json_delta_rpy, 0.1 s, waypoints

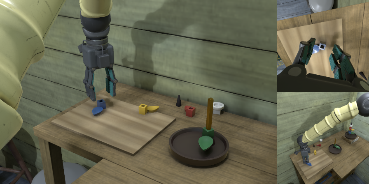R 790 94 869, 0 0 -100, 86 -51 0, 52. Camera 13 -518 1331, 77 47 -43, 52 -86 -2

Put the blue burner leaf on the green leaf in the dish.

{"arm": {"position": {"x": -0.6, "y": -0.5, "z": -10.7}}}
